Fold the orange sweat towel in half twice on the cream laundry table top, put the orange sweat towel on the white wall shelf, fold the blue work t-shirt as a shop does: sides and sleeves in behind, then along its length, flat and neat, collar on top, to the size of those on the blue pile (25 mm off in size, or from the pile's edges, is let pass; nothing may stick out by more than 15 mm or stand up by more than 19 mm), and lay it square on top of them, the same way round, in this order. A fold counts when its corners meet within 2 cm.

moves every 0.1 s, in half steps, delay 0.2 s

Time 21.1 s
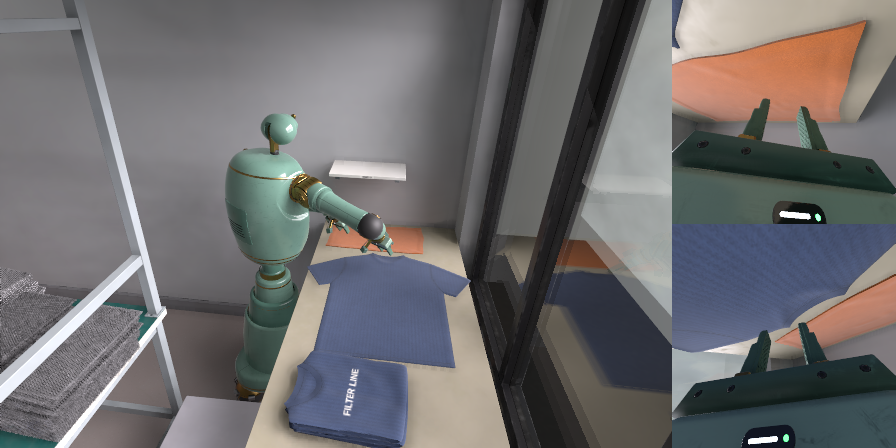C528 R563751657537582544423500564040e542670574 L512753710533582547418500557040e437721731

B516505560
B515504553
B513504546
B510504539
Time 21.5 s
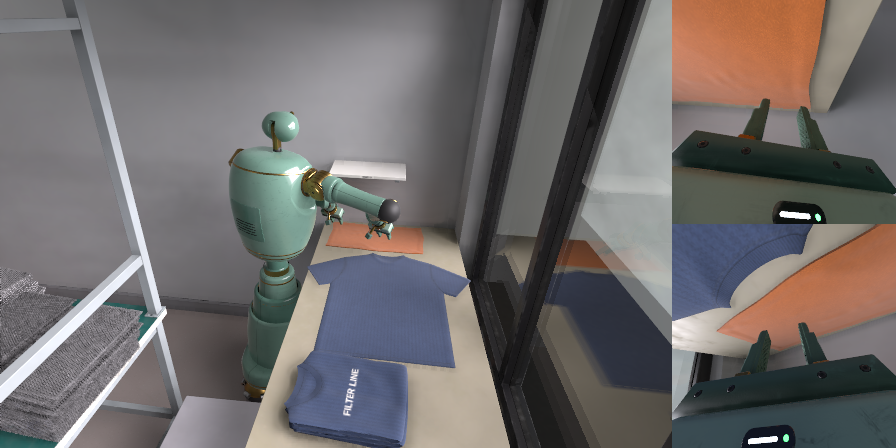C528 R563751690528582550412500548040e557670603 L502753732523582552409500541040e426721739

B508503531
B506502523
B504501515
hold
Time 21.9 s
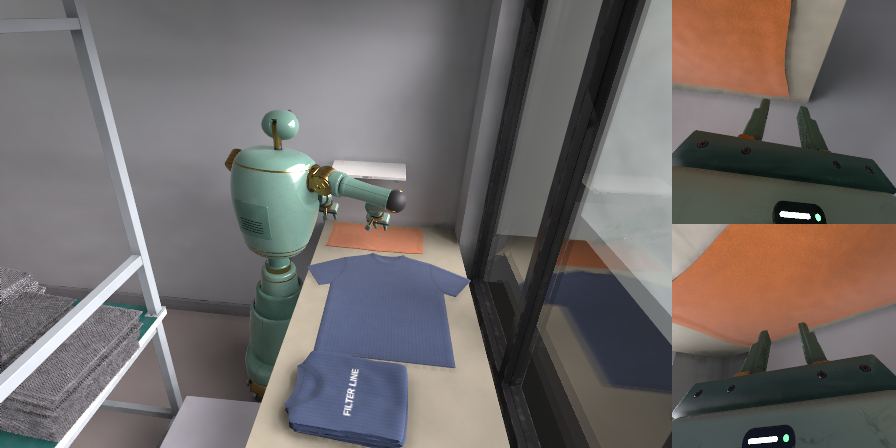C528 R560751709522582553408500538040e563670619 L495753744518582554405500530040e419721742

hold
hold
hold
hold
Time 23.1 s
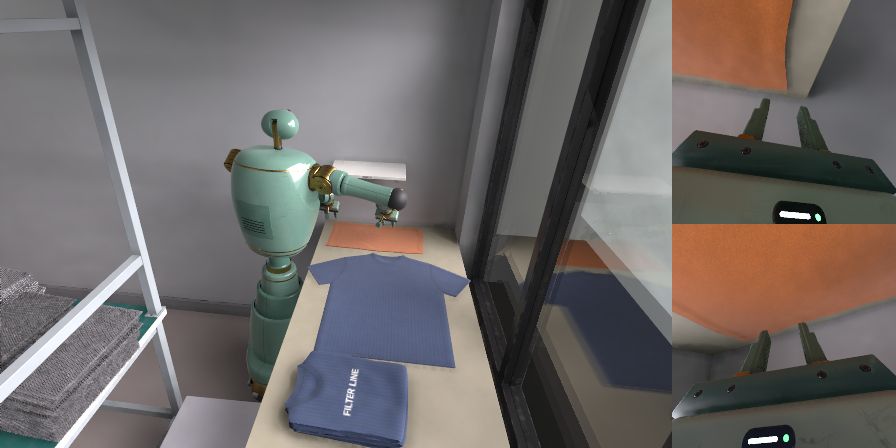C528 R579752718518582554405500531040e565674624 L499755749514582555403500525040e423718742

R574512538500492498500 L517514518500494498500
R572514538500492498500 L519516517500496500500
R568518539500492498500 L519518517500496500500
R563520541500492498500 L517518518500494500500
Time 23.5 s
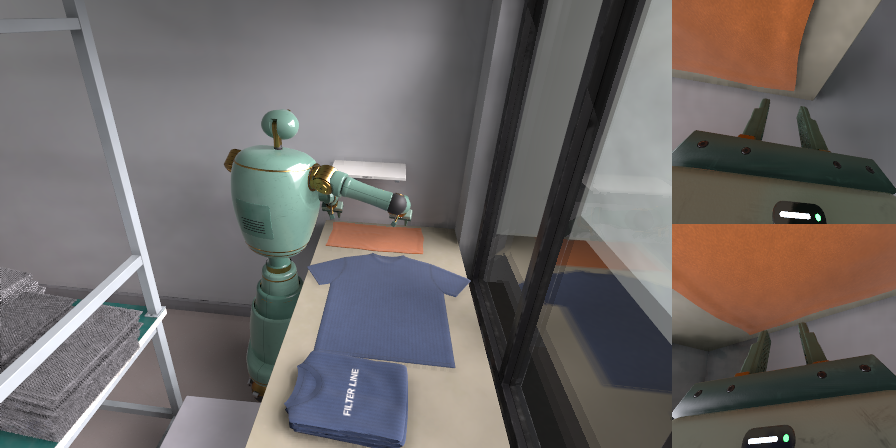C528 R593755726515582555404500527040e565683633 L502757753512582556402500521040e426715742

R557524542500494498500 L517520518500494498500e518482501
R555528543500494498500 L515522518500496498500
R546534542500494498500 L512528516500496500500
R536540537500496498500 L510530515500496500500
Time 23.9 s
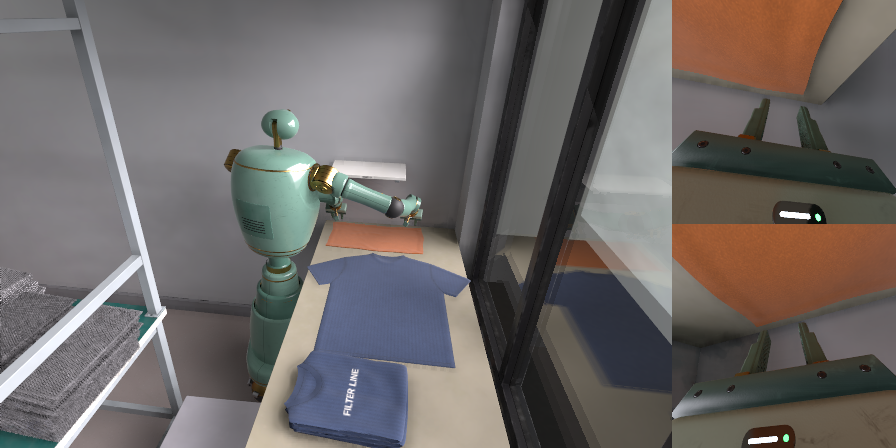C528 R607759735512582556402500521040e563693648 L506762757510582556401500517040e431712742

R524536527500498498500 L508524511500496498500
R515526518 L505516507
R507514509498500498500 L503508504
L500502500500500500500
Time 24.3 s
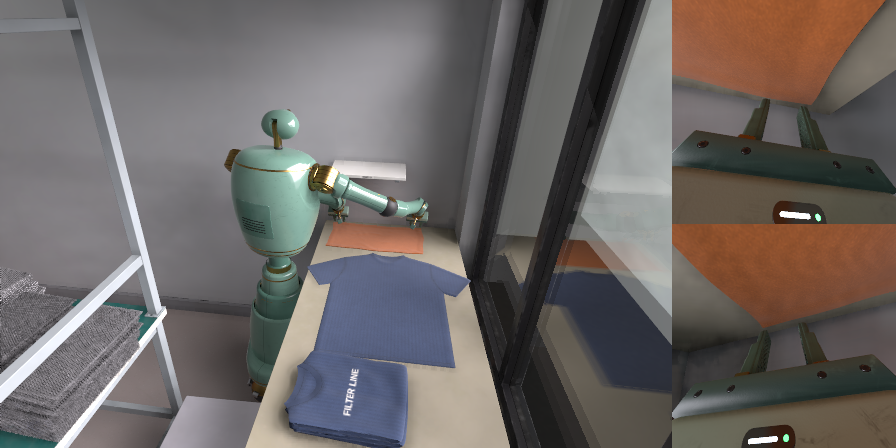C528 R614767742510581557402499518040e559698664 L509768760508582557401500514040e433711740

hold
R500498498500500500500
L500498498
hold
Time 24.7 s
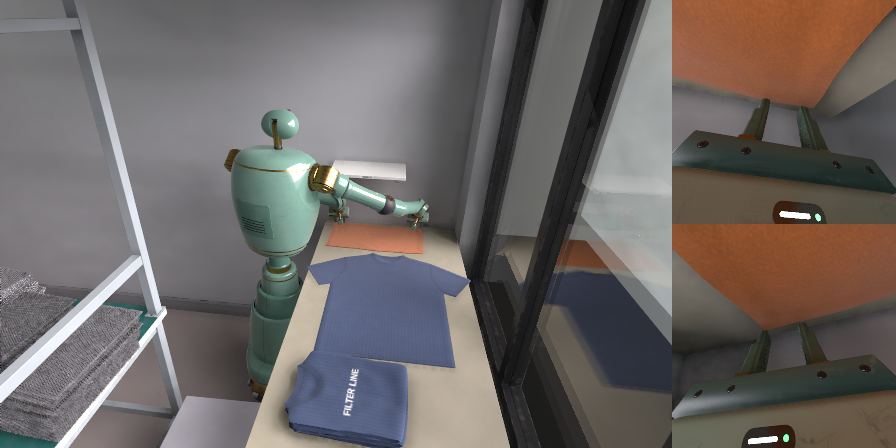C528 R615768743510582556402500518040e559698666 L509769760508582557401500514040e434710740

hold
hold
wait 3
R495498497 L499500496
R493498495500498500500 L499500490
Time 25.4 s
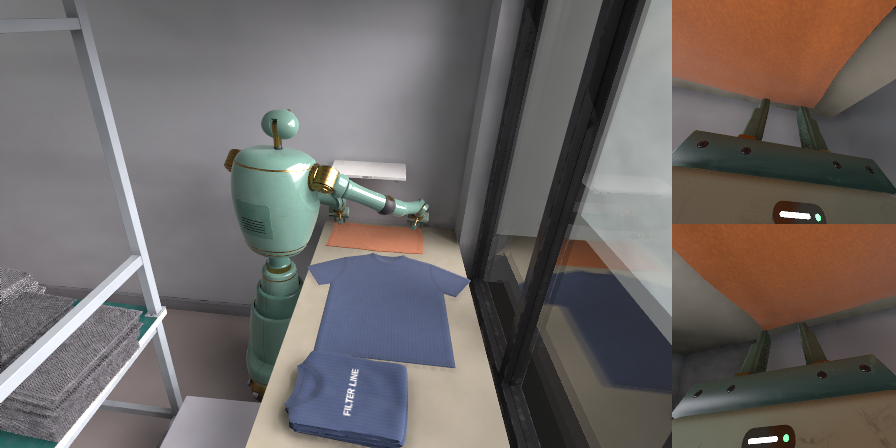C528 R615768743510582556402500518040e559698666 L509769760508582557401500514040e434710740

R491500493 L498498488
R491500495500498500500 L499498490
R493500495 L499498490
R493500493500498500500 L499498490
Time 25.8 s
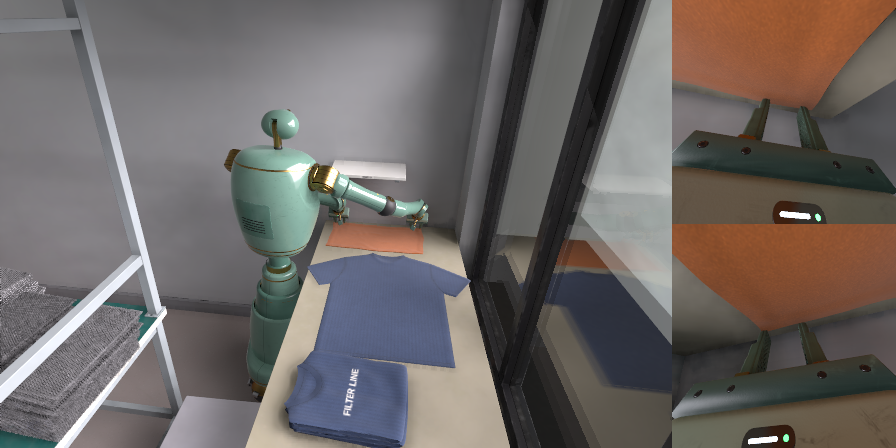C528 R613768742509582557401500517040e559699663 L509769758508582557401500514040e434711739

hold
hold
hold
hold
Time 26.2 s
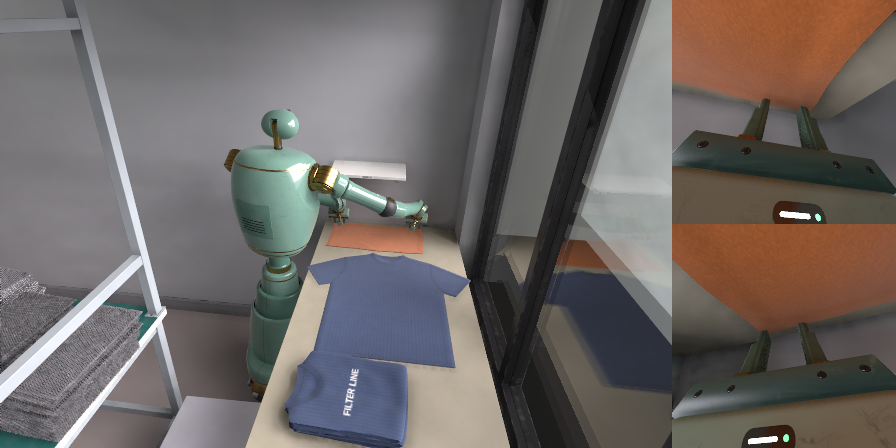C528 R612768741509582557401500516040e559699661 L509768757508582557401500514040e434712738

R498500500 L500502498
R498504500 L500504498
R500506498 L498506498
R500506498 L498506500
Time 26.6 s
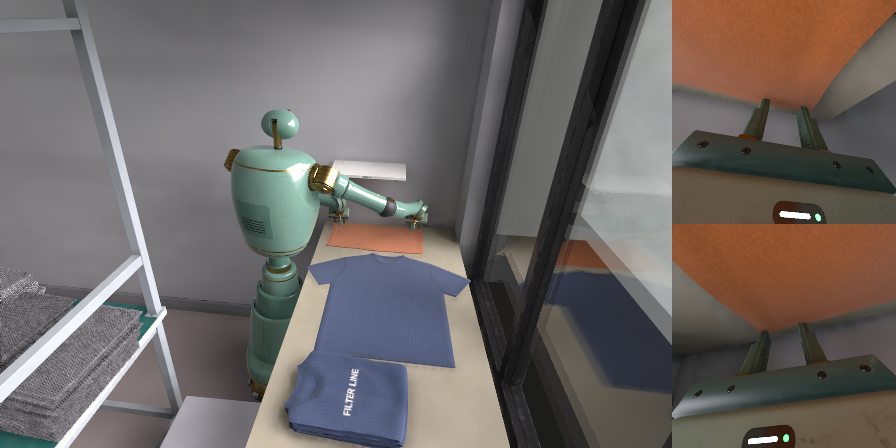C528 R612769741509582557401500516040e559699662 L509769757508582557401500514040e434712738

R500504500 L498504500
R500504500 L500504500
R500504500 L498506500
R500506500
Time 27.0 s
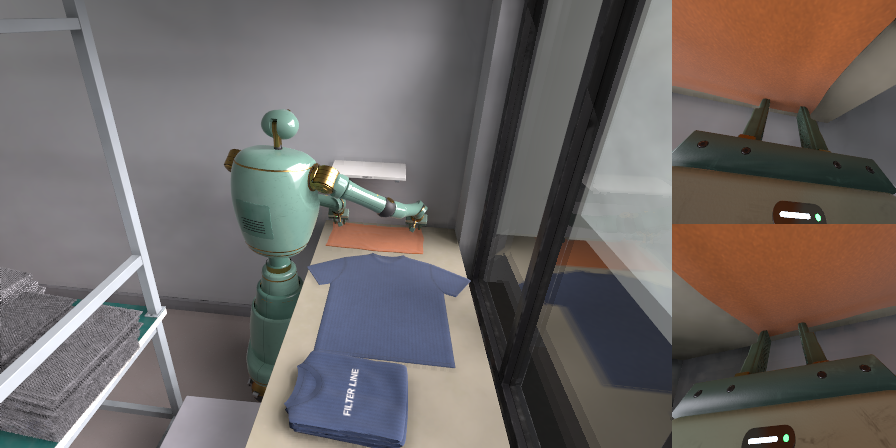C528 R612770741509582557401500516040e559699663 L509770757508582557401500514039e434712738

R500506500
R500506500 L498506500
hold
R500506500
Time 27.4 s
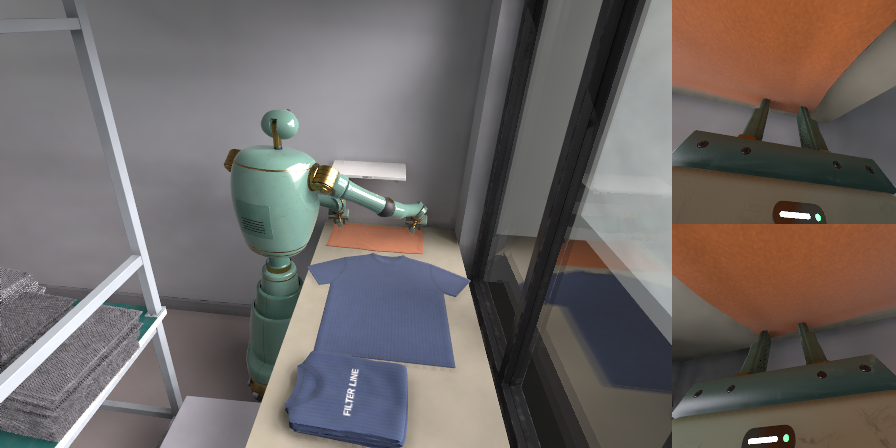C528 R612771741509582557401500516040e558700663 L509770757508582557401500514039e434712738

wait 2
R498506500500500500494 L500506500500500500495
R496506501 L502506500
R494506501498500500490 L504506499498500502490
R494506501 L504506499
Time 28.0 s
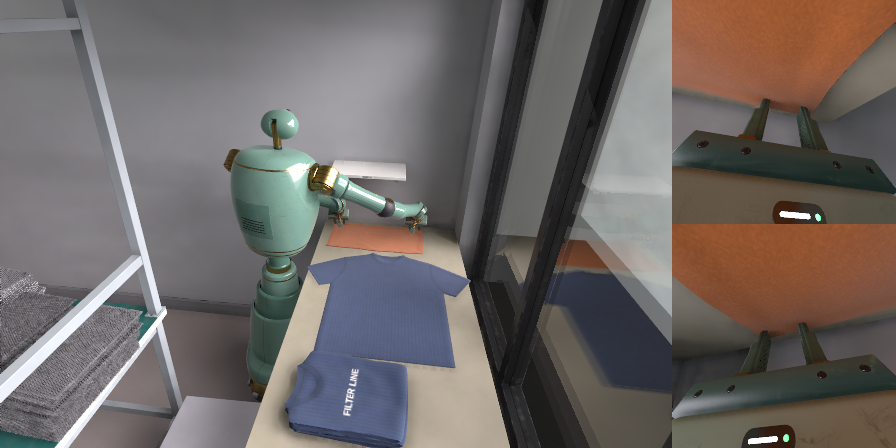C528 R612771741509581557401500516030e558700663 L509770757509581557401500514030e434712737

R494506501498500500493 L504506499498500500494
R494506499 L504506501
R494506499500500500495 L502506502500500500495
L504506501
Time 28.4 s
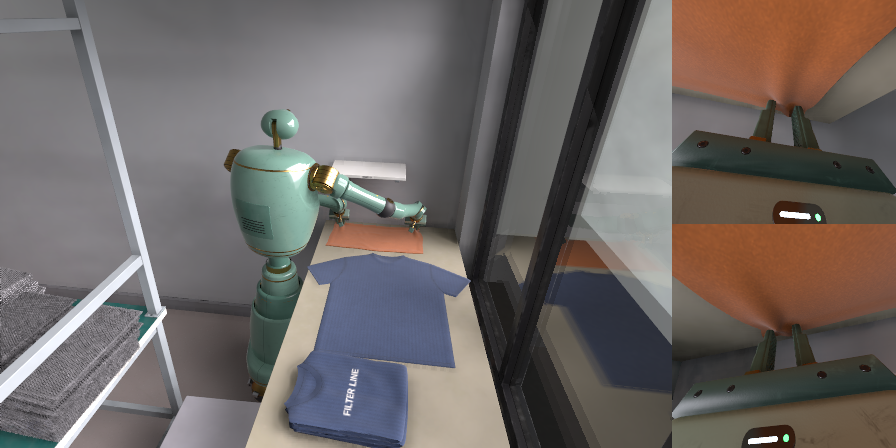C528 R611771741510582557401500516023e559700662 L510770756508582557401500514024e435711737

R496508499498500500495 L504506499498500500494
R494508499 L504504499
R494506499498500502495 L502506502498500500495
R494506499 L504506501
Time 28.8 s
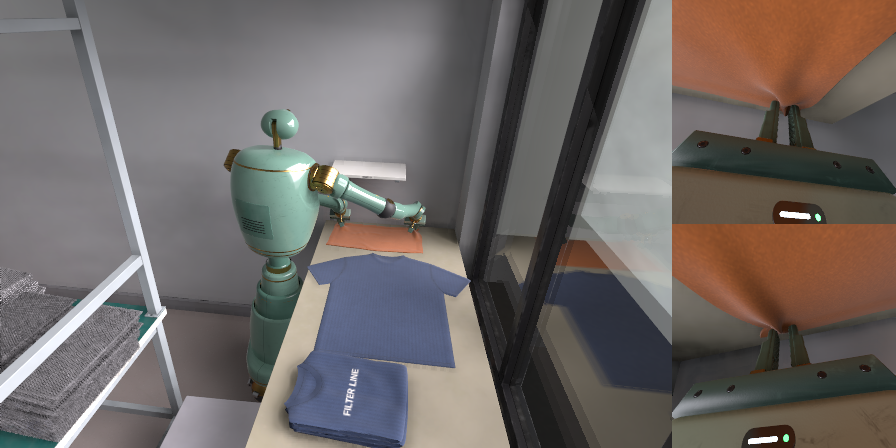C528 R610771741510582557401501516015e559700661 L511770756508582557401500514015e436710736

R494508501500500500496 L504506501500498500497
R494506501 L504506501
R494506499 L502504502
R496508499 L502506502
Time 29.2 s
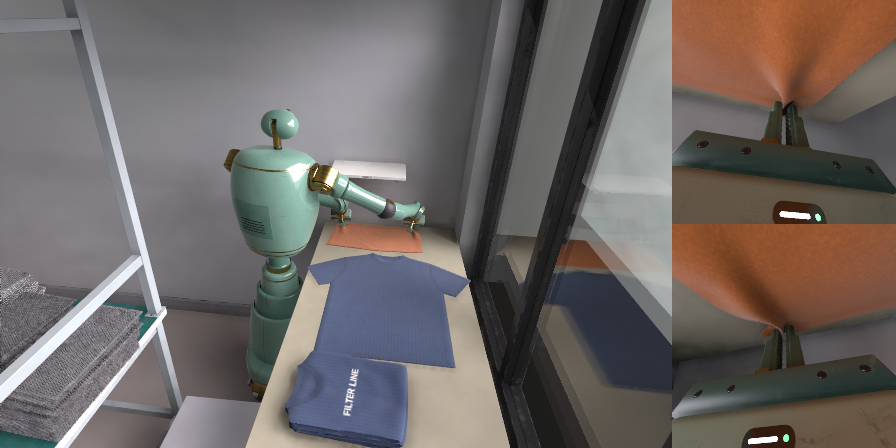C528 R609771741509581558401500516006e559700660 L512770756508582557401501514007e437710735

R496508499 L502506502
hold
hold
hold
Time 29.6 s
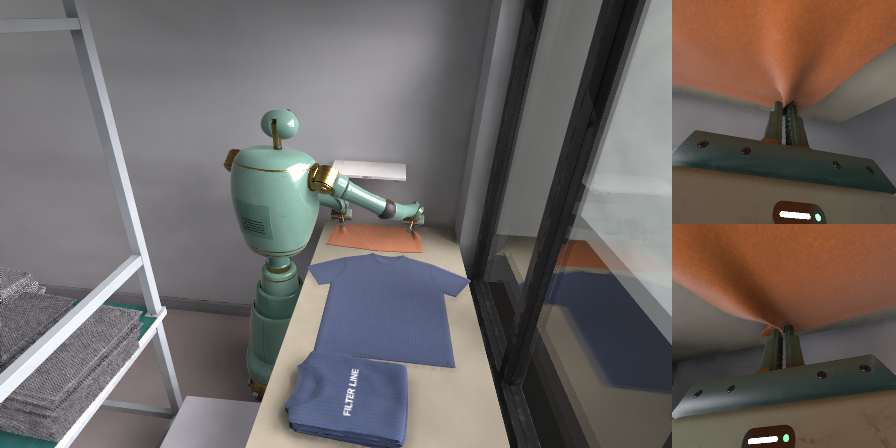C528 R608771741510581558401500516006e559700659 L513770756508582557401501514007e438709735

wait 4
R498498498 L500498500
R497490496498498500500 L500488498500500502500
R499478494500498500490 L497476496502502502500
R499464490 L497464492504502499500
R500454484504500499500 L494458487506500499500
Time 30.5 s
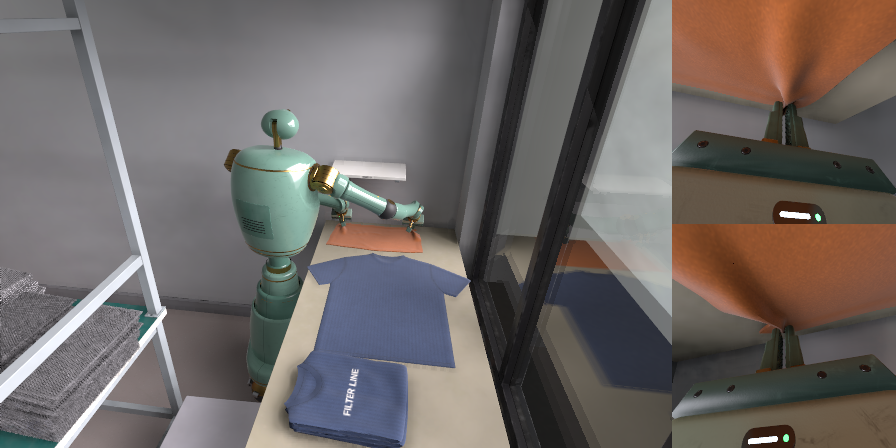C528 R608770741509582557401500515005e560699657 L513768756508582557401500514007e437710735

R499452482508500499500 L495456482506500501500
R499454478508500499500 L497456478508500501500
R498456472508500499500 L494458475510500501500e504500497
R498462470508500499500 L492464473508498499500e507494503
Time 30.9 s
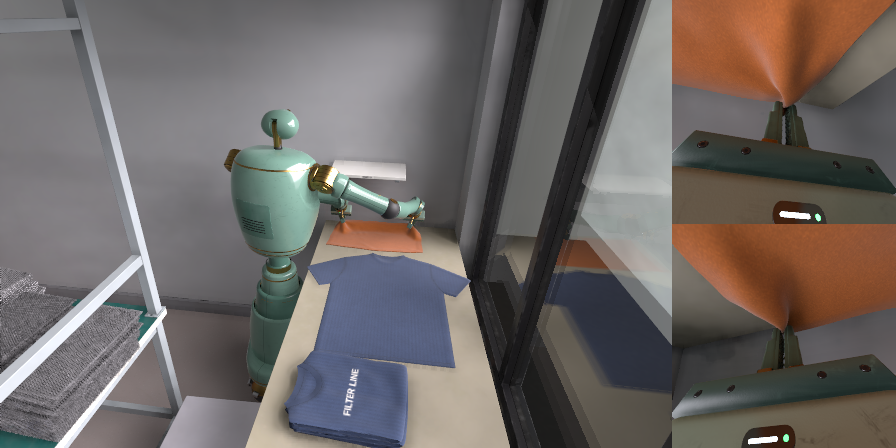C528 R608760738509579560401500515004e563694647 L512759753509579560401500515007e436711735

R498468472508500499500 L492470473508498499500e506492501
R499476478506500499500 L495478479506500501500e506494499
R500482484504500499500 L496484484e506494499
R501490492
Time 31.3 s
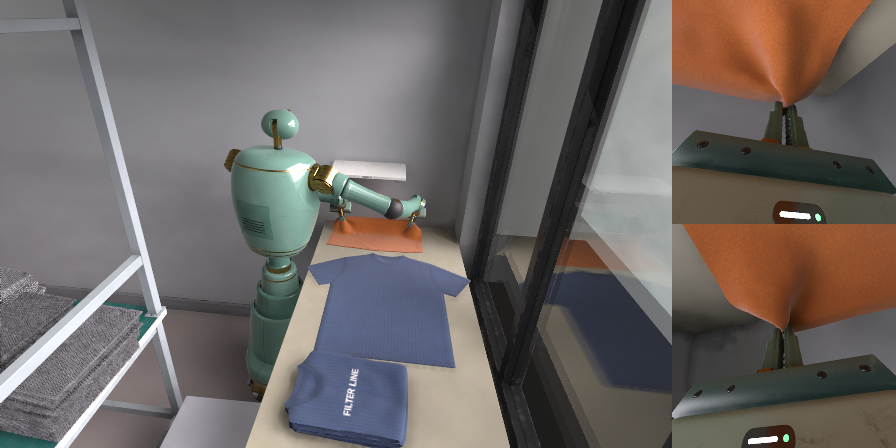C528 R607753732510576564401500515004e564689638 L511752747510575565401500514007e437710735

L498498498
hold
R502498498
hold
hold
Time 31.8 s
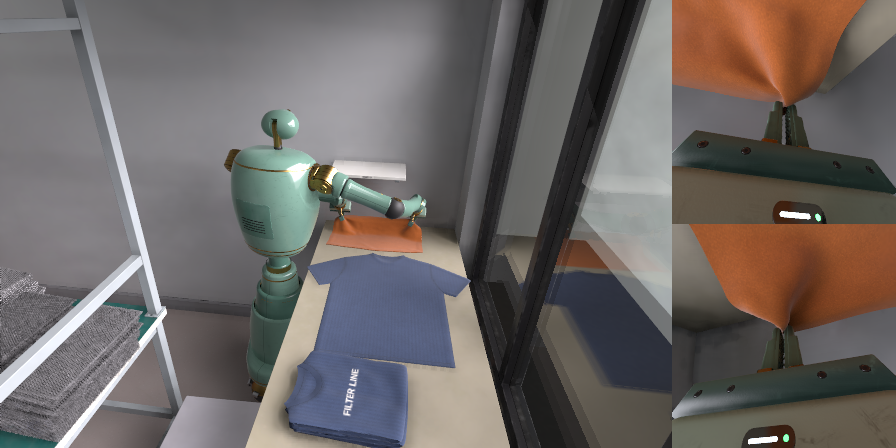C528 R607752731509575565401499515004e564688637 L511750746509575566401500515007e438709735

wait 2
B499500500
B493497500
B482493500
B472490500
L497498492502500500500 B464487500
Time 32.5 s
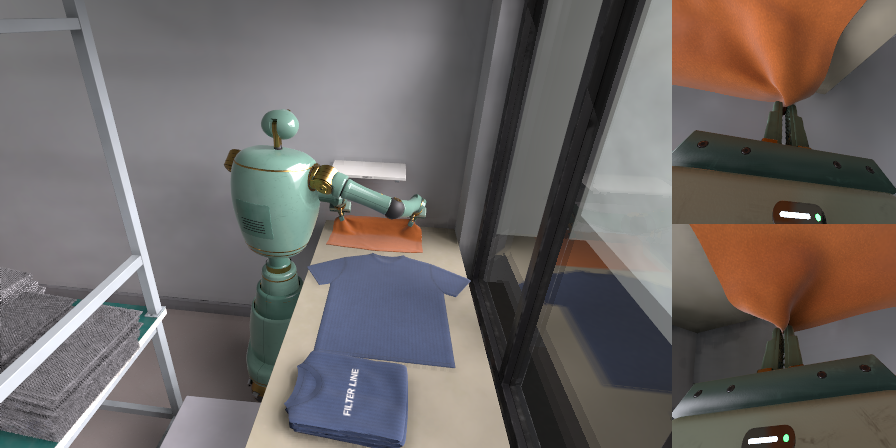C528 R606752729509576565401499515004e564688633 L511750744509575565401500514007e437709731

B461486500
B462486500
B467488500
B475491500
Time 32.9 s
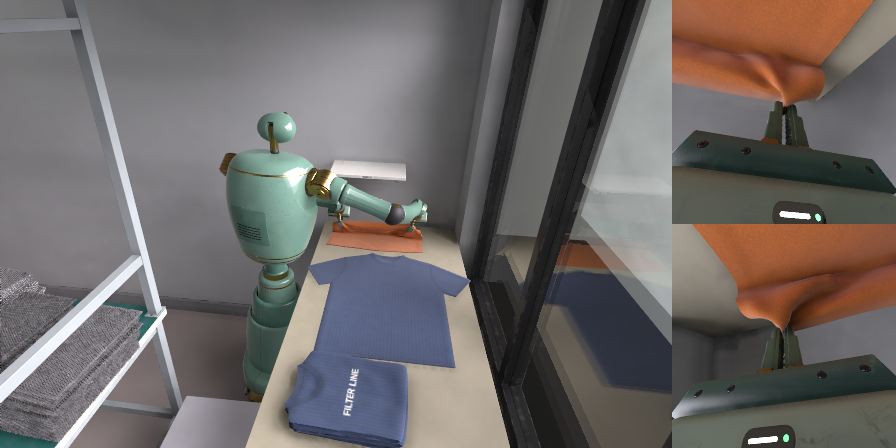C528 R604751712509575565401499515004e561688616 L509750727510574566401500515007e435709714

B486495500
hold
hold
hold
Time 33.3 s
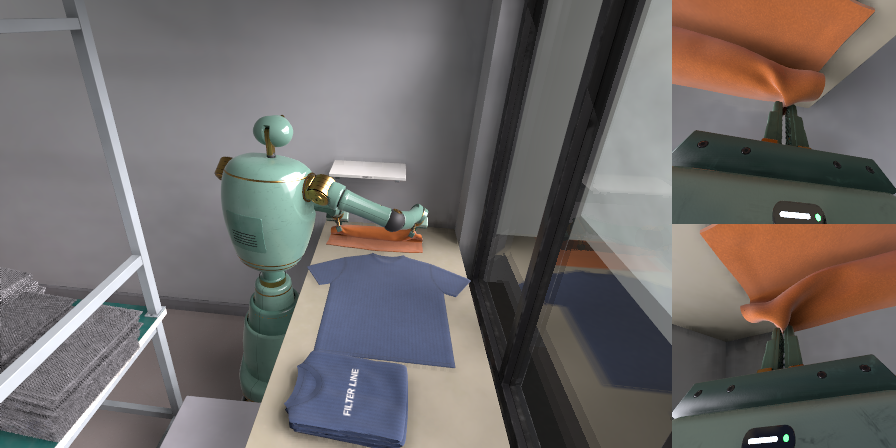C528 R603751702509575565401499515004e561688609 L507750717510574566401500515007e434709707

hold
hold
hold
R500500500500500500500 L500500500500500500500
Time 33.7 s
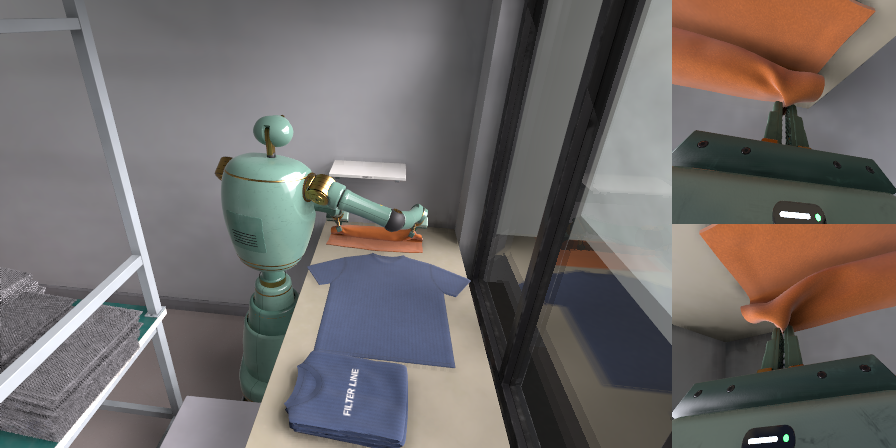C528 R603751703509575565401499515004e561688609 L507750717510574566401500515007e434709707

hold
R500498498
hold
hold
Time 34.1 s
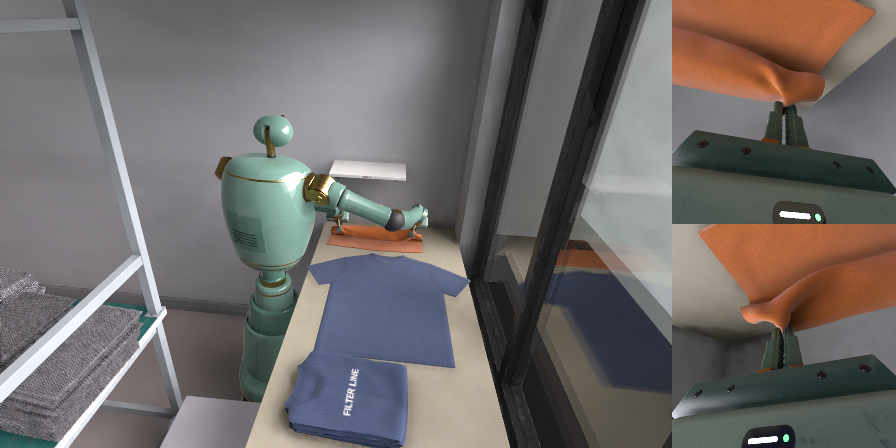C528 R603752703509575565401499515004e561688609 L508750717510574566401500515007e434709707

hold
hold
Le503492510
Le507476521
Le512466527
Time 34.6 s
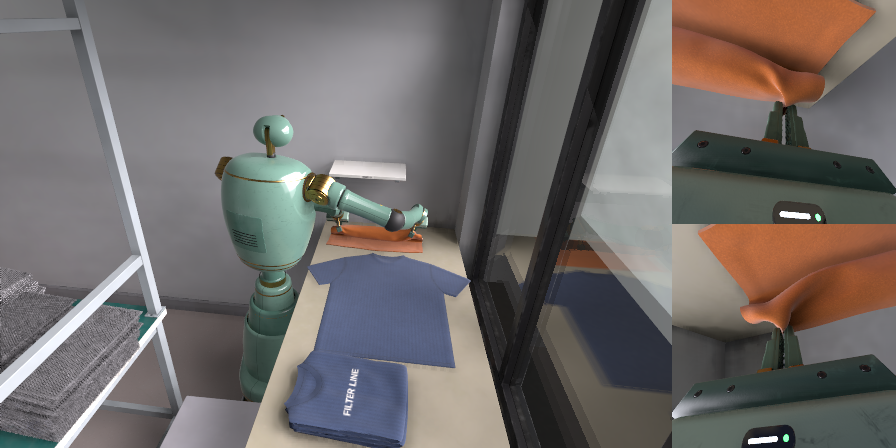C528 R603752703509575565401499515004e561689609 L508750717510574566401500515007e435709708

Le514462526
R502502498 L498502498500500500500
R501504494504500497500 L497504496502500500500e506490501
R499510490508500499500 L497512492506498499500e504502489
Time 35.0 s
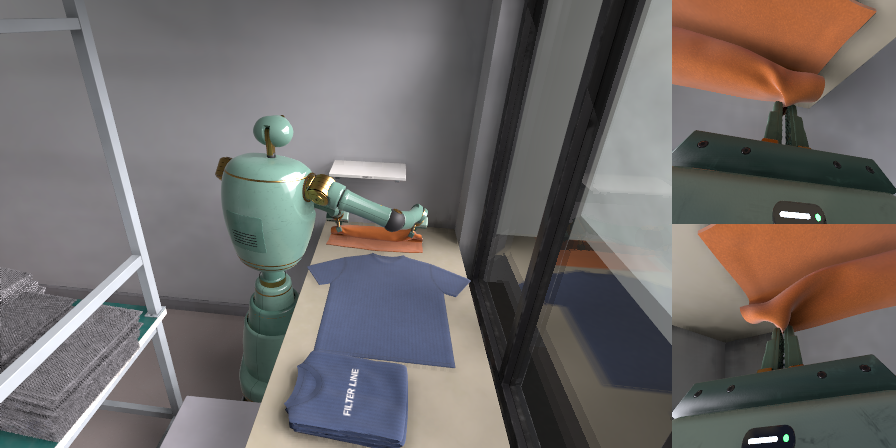C528 R603752703509575565401499515004e561689609 L508751717510574566401500515007e437702712

R498516488512502498500 L496518486510498501500e503514477
R500522486514502496500 L497522482512500500500e499526468
R500522484514502496500 L498516486508500499500e496522474
R500516486510502499500 L497506494504500499500
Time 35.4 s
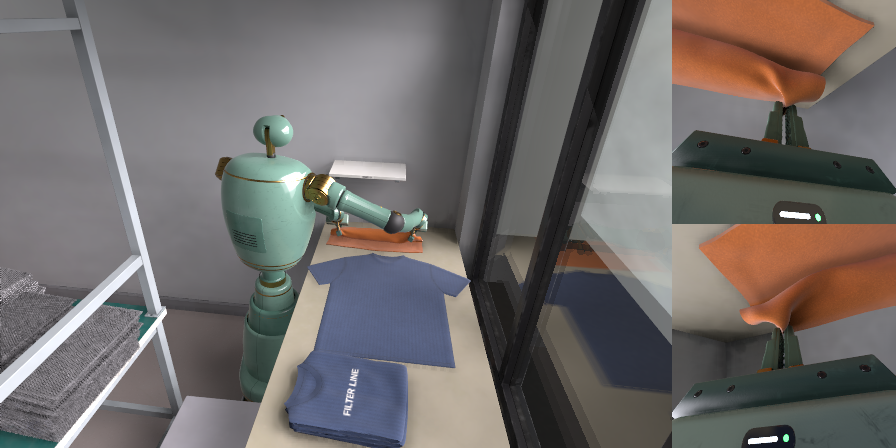C528 R602755701510570571401499515004e559691606 L507754715510570571401500514007e438705708

hold
R500500498502500498500
R500498500
hold
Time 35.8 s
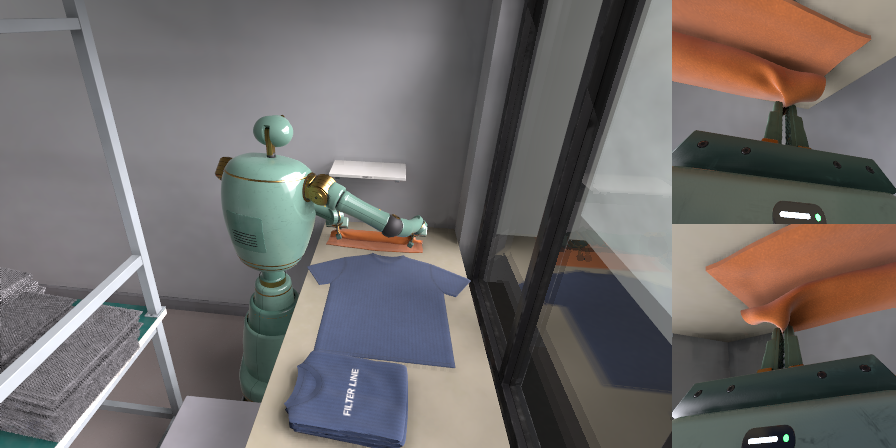C528 R602758699511567574401500515004e558692604 L507755714510568572401500514007e437706707

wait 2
R501502506 L499504504
R502504512 L499508508
R502504514 L499510510
R502504512 L499510510
